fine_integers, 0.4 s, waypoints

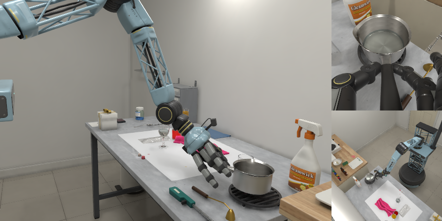R 811 -228 103, 50 -58 -65, -76 -65 0, 18, tips 0 -22 175, 30 95 176, 0 19 177, -30 94 176. Camera 197 -891 479, 48 86 -20, 87 -48 2
81075,-22803,10260,23366,-10684,10794,1793,0,-2226,17503,3034,9529,17586,0,1896,17696,-3034,9404,17599

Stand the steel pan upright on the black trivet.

82327,-23092,9074,23271,-10652,10940,307,0,14,16518,3034,9503,17597,0,-1342,16089,-3034,9406,17595
